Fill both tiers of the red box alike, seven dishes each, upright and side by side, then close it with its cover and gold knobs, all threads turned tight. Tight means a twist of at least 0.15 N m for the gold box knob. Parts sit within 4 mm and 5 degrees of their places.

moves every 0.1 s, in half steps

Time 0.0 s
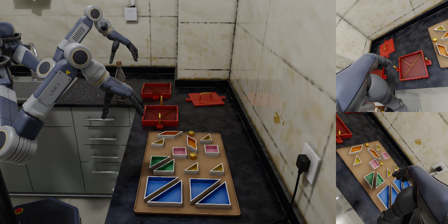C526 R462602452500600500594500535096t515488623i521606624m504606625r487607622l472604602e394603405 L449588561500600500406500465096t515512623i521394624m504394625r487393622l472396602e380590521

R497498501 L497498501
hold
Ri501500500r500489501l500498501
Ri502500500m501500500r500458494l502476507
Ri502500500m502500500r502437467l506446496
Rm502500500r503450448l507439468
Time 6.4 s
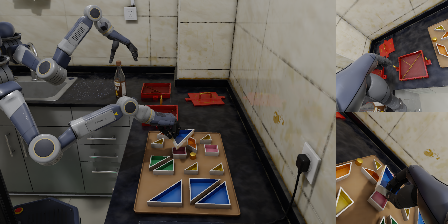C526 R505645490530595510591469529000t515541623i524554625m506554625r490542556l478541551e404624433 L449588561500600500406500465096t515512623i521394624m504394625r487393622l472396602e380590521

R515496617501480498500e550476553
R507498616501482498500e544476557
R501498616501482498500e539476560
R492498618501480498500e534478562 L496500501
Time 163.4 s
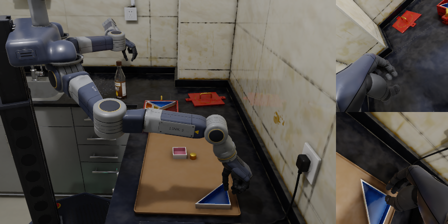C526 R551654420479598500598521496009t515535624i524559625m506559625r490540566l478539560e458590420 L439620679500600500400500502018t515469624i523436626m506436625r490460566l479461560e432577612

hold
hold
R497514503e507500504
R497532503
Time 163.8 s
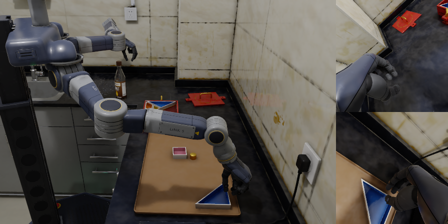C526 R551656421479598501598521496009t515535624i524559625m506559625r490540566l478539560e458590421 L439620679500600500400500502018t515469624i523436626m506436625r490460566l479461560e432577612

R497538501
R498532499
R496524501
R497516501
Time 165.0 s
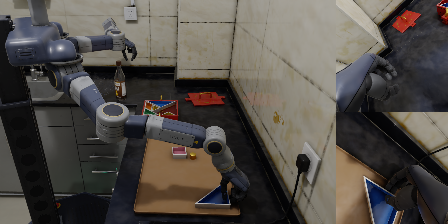C526 R551664421479598501598521496009t515535624i524559625m506559625r490540566l478539560e459594422 L439620679500600500400500502018t515469624i523436626m506436625r490460566l479461560e432577612

hold
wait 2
Rt500505500i500496500m501496500
hold
Rt500505500i500496500m500496500
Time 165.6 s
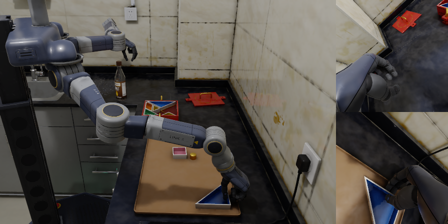C526 R551664421479598501598521496003t515538624i524556625m507556625r490540566l478539560e459595422 L439620679500600500400500502018t515469624i523436626m506436625r490460566l479461560e432577612

Rt500505500i499496500m500495500
Rt500499500i499496500m500498500
Rt501505498i499499499
R496498501t501513495i499497498m499496497r500500498l501501498
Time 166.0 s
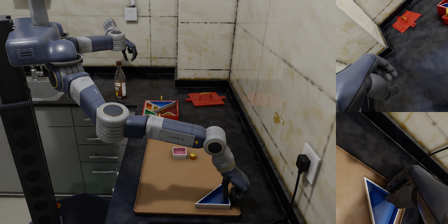C526 R551664421479598501598521496001t515538625i524554625m507554626r490540566l478539560e459594422 L439620679500600500400500502018t515469624i523436626m506436625r490460566l479461560e432577612

Rt502521492i498494497m499493496r500500497
R497484501t502521492i498492497m499491495r500500497l501501497
R497462501t502519492r500500497
R496438507500486500500i499491496r500500497l500500498
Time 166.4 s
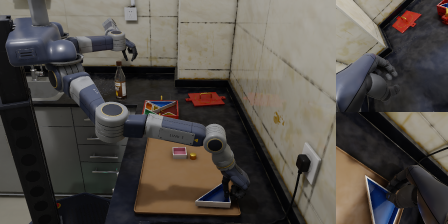C526 R550661421479598501598521496000t515541624i523555625m506554625r490540563l479540557e458593421 L439620679500600500400500502018t515469624i523436626m506436625r490460566l479461560e432577612

R491418520500460500500r500500497l500500498e501466492
R483420545500440500500r500500497l500500498e494470492
R472438571500432500500e498480493
R465462590502428501500i498492497r500501497l500501498e501492498
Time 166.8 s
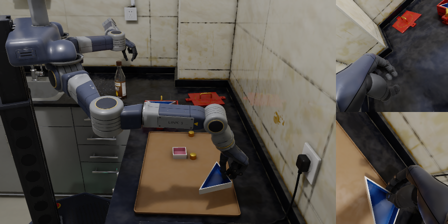C526 R547646430481598492592521533000t515541624i524554625m506554625r490540559l479540554e457587419 L439620679500600500400500502018t515469624i523436626m506436625r490460566l479461560e432577612

R462478599502426501500
R461490603502426501500
R461496603502426501500r500501499l500501498
R459498602500426500500e525506521
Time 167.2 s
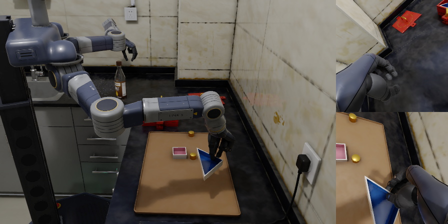C526 R540643451488598483560521577000t515541624i524554625m506554625r490541557l478541552e458589420 L439620679500600500400500502018t515469624i523436626m506436625r490460566l479461560e432577612

R460498600500426500500e531502527
R460498600499426502500r500501499e533500532
R458498600501428503500e538504538
R458498598500428500500e542504544
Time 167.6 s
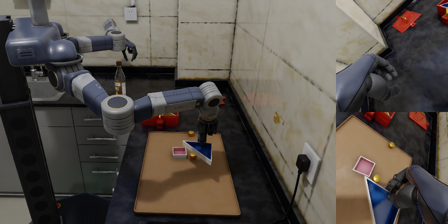C526 R532643473498598479509521597000t515541624i524554625m506554625r490542556l478542551e464590426 L439620679500600500400500502018t515469624i523436626m506436625r490460566l479461560e432577612

R460498598500428500500e544502551
R460498598500426500500e546500558
R461498597502428501500e546498564
R459498596500428500500e546494570
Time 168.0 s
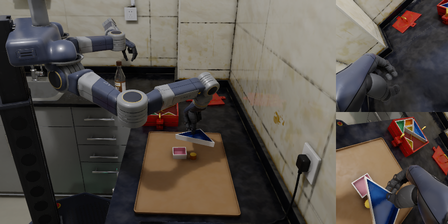C526 R524643495510598482456521587000t515541624i524554625m506554625r490542556l478542551e473590437 L439620679500600500400500502018t515469624i523436626m506436625r490460566l479461560e432577612

R459498596500428500500e545494579
R461498597500428500500e541496586
R461498597500428500500e535492590
R461498595500426500500e532490599
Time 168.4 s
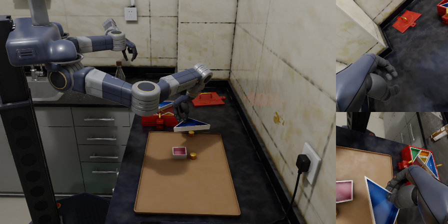C526 R516643517518598489417521551000t515541624i524554625m506554625r490542556l478542551e482588454 L439620679500600500400500502018t515469624i523436626m506436625r490460566l479461560e432577612

R461498595500426500500e525490606
R461498595500428500500e518488610
R461498595500428500500e508488613
R461498595500428500500e498492618
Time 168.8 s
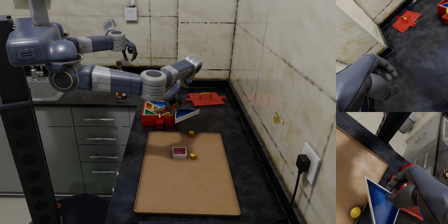C526 R509643538521598500402521499000t515541624i524554625m506554625r490542556l478542551e486586477 L439620680500600500400500502018t515469624i523436626m506436625r490460566l479461560e432577612

R461498595500428500500e487488618
R465500591501428498500e478486615
R467504586501432498500e470490614
R472506571500444500500e465492596
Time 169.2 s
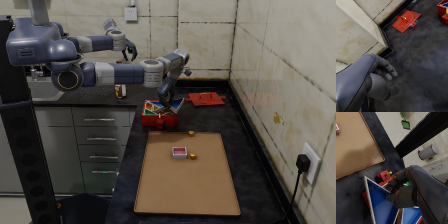C526 R501643559518598511417521449000t515541624i524554625m506554625r490542556l478542551e482583502 L439620680500600500400500502018t515469624i523436626m506436625r490460566l479461560e432577612

R479510548500458500500
R490508524503474499500
R496504507
hold
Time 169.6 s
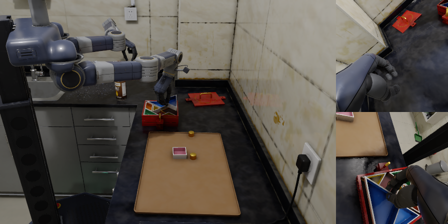C526 R498645567515598515430521432000t515541624i524554625m506554625r490542556l478542551e478583511 L439620680500600500400500502018t515469624i523436626m506436625r490460566l479461560e432577612

hold
hold
hold
Rt502518493m499490495r499501500
